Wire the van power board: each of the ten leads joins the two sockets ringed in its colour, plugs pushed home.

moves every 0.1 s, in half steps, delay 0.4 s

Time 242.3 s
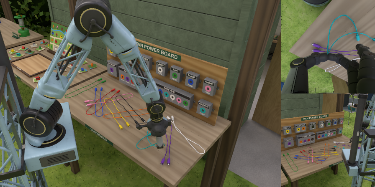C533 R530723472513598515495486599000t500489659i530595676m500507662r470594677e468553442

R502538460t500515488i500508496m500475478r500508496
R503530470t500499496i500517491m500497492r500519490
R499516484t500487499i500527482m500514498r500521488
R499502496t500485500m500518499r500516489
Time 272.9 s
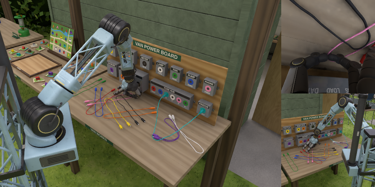C533 R489746617508595530410494542000t500489658i530624658m500508661r470625657e474591523

R500508500i500489509r500492506
Ri500488510r500492506
Ri500488509m500486492r500492506
R498500491t500514491i500490508m500477484r500492506
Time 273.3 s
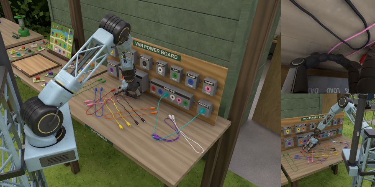C533 R489746617507595530410494542000t500488658i530623658m500507661r470621660e474591523

R491484481t500521485m500467473r500492505
R479458471t500522483i500492506m500466470r500492505
R466432463t500522483i500493505m500465469r500492505
R468406467t500521484i500495503m500467472r500492505
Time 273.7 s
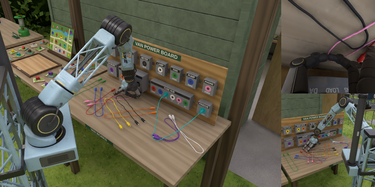C533 R488746617506595531410492542000t500488658i530621661m500507661r470614665e476591522

R476390473t500522483m500465470r500493504
R485376484497500500500t500523483m500465469
R488364490494500503500
R490358492494498505500r500498501
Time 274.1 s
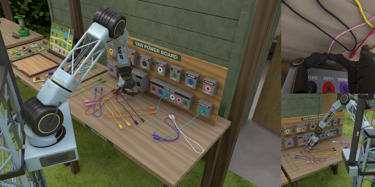C533 R483736611508595530409495542000t500489658i530608670m500507661r470605671e469582518

R492356494493498507500m500464468r500498501
R490358495490500507500t500523482r500498501
R485362498490500507500
R478380496493498507500r500498500
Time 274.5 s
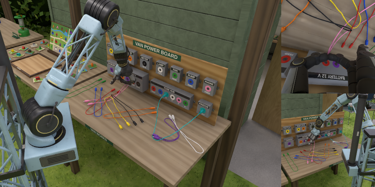C533 R480709608509595529409496542000t500489658i530602674m500507661r470600675e464567504

R473402495494500505500
R458432498494500505500r500498500
R439458501494500505500r500498501
R438462500496500504500
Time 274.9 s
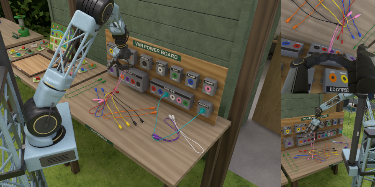C533 R477680606505597523409495542000t500489659i530602674m500507661r470598675e460557491

R448450499496500504500
R465430500494498503500
R480414502494498503500
R493412501496500504500
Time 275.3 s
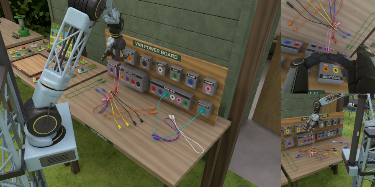C533 R467667606502598520410493542000t500489659i530602674m500507662r470595676e453552487

R497422500
R501442501
R501458501499500501500
R500474500
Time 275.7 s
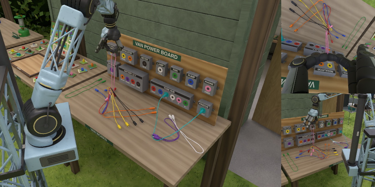C533 R460651606501599517409493542000t500489659i530602674m500507662r470594677e448549484

hold
hold
hold
hold
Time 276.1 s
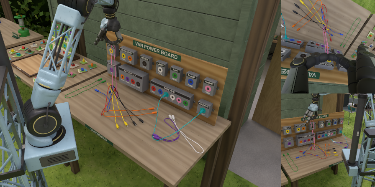C533 R460640606499599516410493542000t500489659i530602674m500507662r470594677e445547482

hold
hold
hold
hold
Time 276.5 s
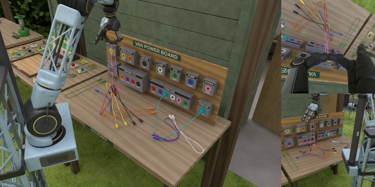C533 R460639606499599516410493542000t500489659i530602674m500507662r470594677e445547482

hold
hold
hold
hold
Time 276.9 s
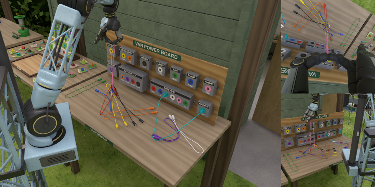C533 R460639606499599516410493542000t500489659i530602674m500507662r470594677e445547482

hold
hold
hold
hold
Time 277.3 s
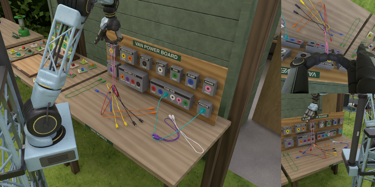C533 R460639606499599516410493542000t500489659i530602674m500507662r470594677e445547482

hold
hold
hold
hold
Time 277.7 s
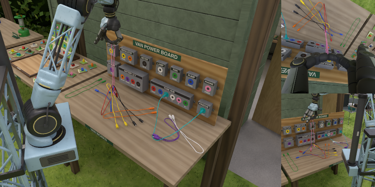C533 R460639606499599516410493542000t500489659i530602674m500507662r470594677e445547482

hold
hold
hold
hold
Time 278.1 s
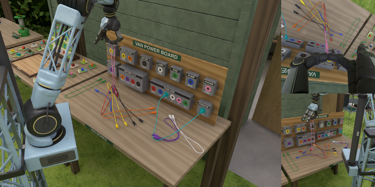C533 R460639606499599516410493542000t500489659i530602674m500507662r470594677e445547482

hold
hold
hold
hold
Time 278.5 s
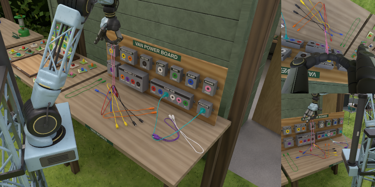C533 R460639606499599516410493542000t500489659i530602674m500507662r470594677e445547482

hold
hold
R502512485
R506526465
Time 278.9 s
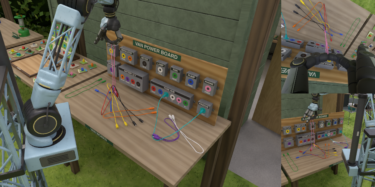C533 R460639606499599516410493542000t500489659i530602674m500507662r470594677e445547482

R510542442
R512556424
R514568414t500521485i500505497m500467473r500498501
R513572410t500519486m500469475
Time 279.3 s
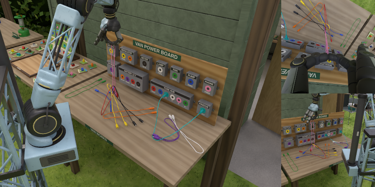C533 R461641604499599516410493542000t500489659i530602674m500507662r470594677e445547482

R514578411t500521484m500466472r500499500
R514582417t500523482i500504497m500464468r500501499
R512590427
R510594434
